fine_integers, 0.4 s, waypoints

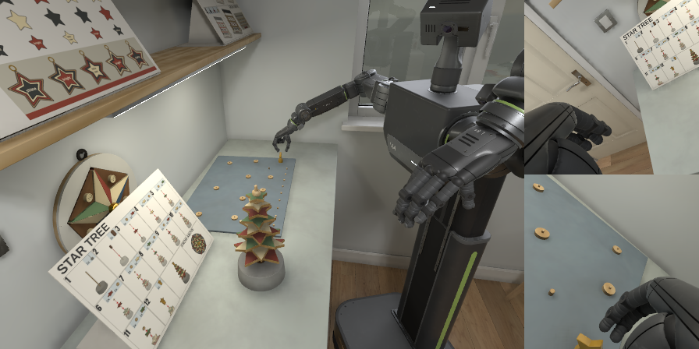R 370 -571 75, 3 9 -100, 95 -32 0, 26, tips 13 20 104, 20 59 105, 5 58 105, -8 34 56, -18 33 50. L 362 437 446, 0 0 -100, -100 0 0, 81, tips 13 10 103, 18 -89 104, 3 -90 105, -11 -90 102, -24 -88 86. Base. Camera 635 746 704, -11 -86 -49, -99 15 -5
36983,-57095,7509,-25066,-17952,-1111,2589,1272,1993,10404,1995,5885,10534,501,5799,10473,-842,3371,5553,-1805,3278,5046,36234,43680,44587,22209,-22208,2,8060,1261,1037,10329,1774,-8907,10424,334,-8956,10524,-1056,-9011,10210,-2368,-8789,8573,0,0,0

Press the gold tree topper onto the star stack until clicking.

37765,-57302,4610,-24997,-18107,-1070,2602,1260,1938,10422,1999,5890,10532,501,5814,10479,-850,3345,5594,-1785,3280,5051,36252,43671,44565,22193,-22194,6,8060,1261,1037,10329,1774,-8907,10424,334,-8956,10524,-1056,-9011,10210,-2368,-8789,8574,-13,-3,0
